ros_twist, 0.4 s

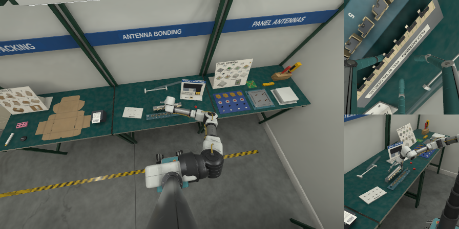R 679 -50 34, 42 10 -90, 88 20 43, 78, tips 0 -50 200, 37 21 200, -38 22 200. Base. Camera 35 -16 1161, 41 -6 -91, -16 -99 0

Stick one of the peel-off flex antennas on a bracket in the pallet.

twist: {linear: {x: 0.001, y: -0.001, z: 0.000}, angular: {x: 0.00, y: 0.00, z: 0.00}}
gripper: {position: 0.059}
thumb: {thumb_x: 0.000, thumb_y: 0.009, thumb_z: -0.002}
index: {index_x: 0.000, index_y: 0.000, index_z: 0.000}
middle: {middle_x: 0.000, middle_y: 0.000, middle_z: 0.000}
cmd_vel: {linear: {x: 0.000, y: 0.000}, angular: {z: 0.000}}
